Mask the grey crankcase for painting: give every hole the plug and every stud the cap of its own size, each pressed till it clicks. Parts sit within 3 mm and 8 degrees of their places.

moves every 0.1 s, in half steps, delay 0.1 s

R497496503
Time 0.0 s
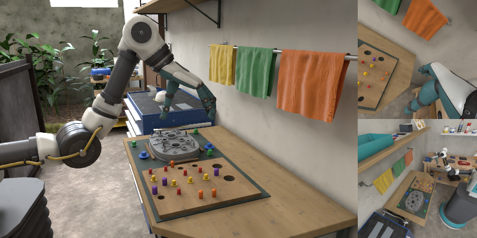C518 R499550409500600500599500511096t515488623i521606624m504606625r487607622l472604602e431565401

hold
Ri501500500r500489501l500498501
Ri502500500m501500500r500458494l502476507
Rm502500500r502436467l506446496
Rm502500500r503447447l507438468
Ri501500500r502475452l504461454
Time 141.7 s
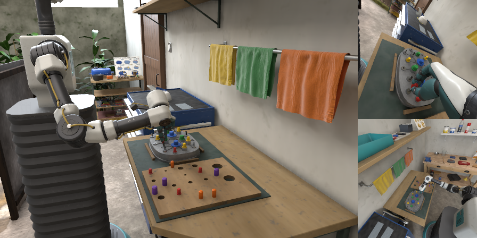C518 R474607517502600506515494599004t515536624i523555625m507555625r490543556l478542551e404580463

R461502568m500496498
R472504551
R482504533
R489504520
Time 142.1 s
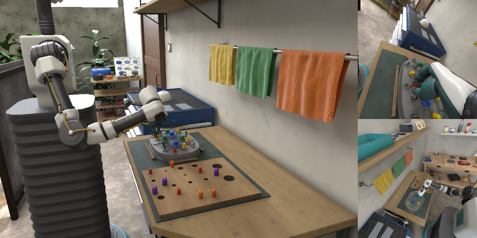C518 R466608531502600506515493599004t515536624i523556625m506555625r490543556l478542551e401586471

R493506510
R499504504
R499502501
Rt501508497m499496498
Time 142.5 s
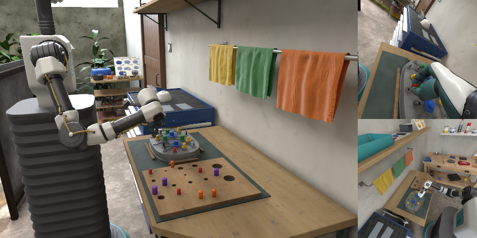C518 R465609533501600507515493599005t515536624i523556625m507555625r490543556l478542551e400588472

R499498501i500496498
hold
hold
hold
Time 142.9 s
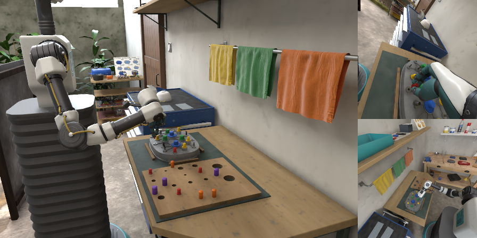C518 R465610533501600507515493599004t515536624i524555625m506555625r490543556l478542551e400588472

hold
hold
R501498501
hold
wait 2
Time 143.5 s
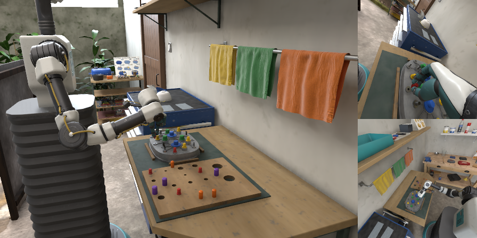C518 R465610533501600507515493599004t515536624i524555625m506555625r490543556l478542551e400588473

R500510503
R503522503t500507498i499497499
R501526501
R500522503
R499516501
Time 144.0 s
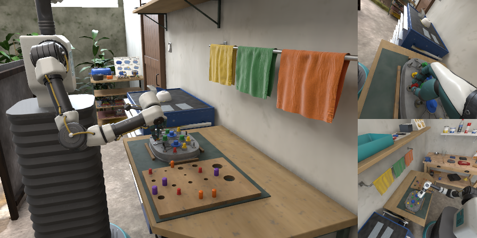C518 R466614533501600507515493599004t515536624i524556625m506555625r490543556l478542551e399589474

R499512501
R499510501
R497508503
hold
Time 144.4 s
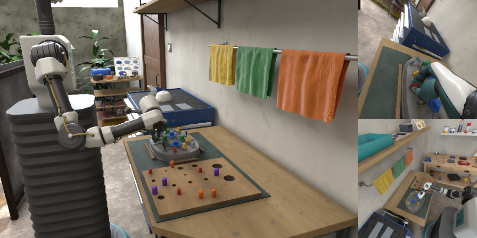C518 R466617533501600507515493599004t515536624i524556625m506555625r490543556l478542551e398590474

hold
hold
R499506501t501510497i499495499m500495498
R500514500t501511497
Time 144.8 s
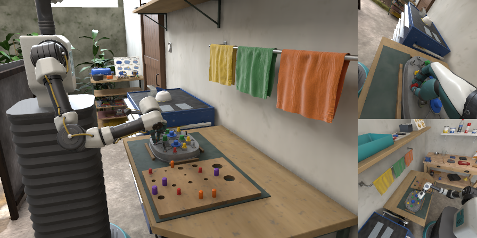C518 R466618533501600507515493599004t515536624i524556625m506555625r490543556l478542551e397590474

R499520499t501512496i498494498m500495497
R497528497t501513496i498494498m500494498
R499534496t502515495i498493497m500494497
R499538496t502516494m500493498
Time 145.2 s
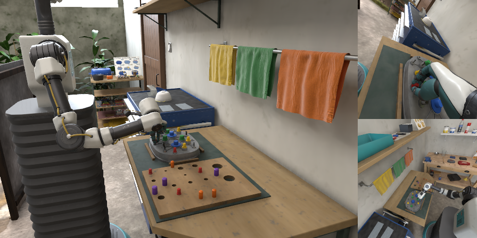C518 R466619533503600508515492599003t515536624i523554625m506554623r490543556l478542551e397590474

R499538496
hold
hold
R500520497t501513496i499496498m499496500
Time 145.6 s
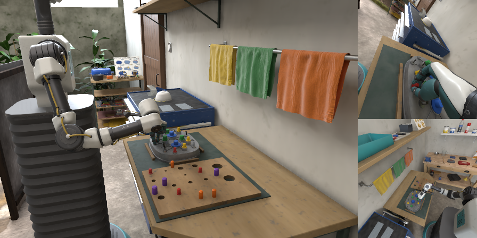C518 R466619533503600508514491599003t515536624i523554624m506554622r490543556l478542551e397590475

R499506499t501510498i500497499m499497501
R499496501t500507499i500498500m500497501
R500490503t500506499m500498501
R500488503t500505499r500500501l500500501
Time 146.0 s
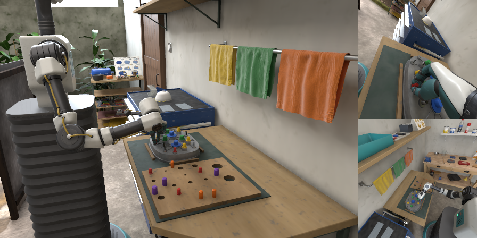C518 R466619533502600507515493599004t515536624i524556625m506554625r490543556l478542551e397590474

Rt500504499i499498499r500500502l501499502
Rt500503499m500498499r500499503
Rl501499502
Rr500499502l500499502
hold
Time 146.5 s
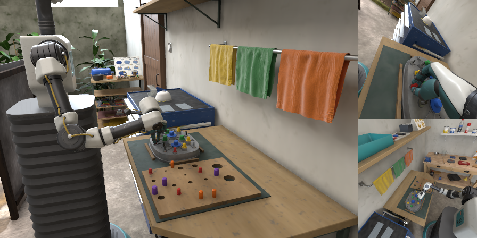C518 R466618533501600507515493599005t515535625i524556625m506555625r490541560l479540554e397590474

R499494501t500502499i500499499m500499499l500500501
Rt500501500i500499500l500501500
R499492501t500499500i500501500m500501500r500500499l500501499
R499484501t500497500i500503500m500503500
R497474497t500495500i500505500m500506500
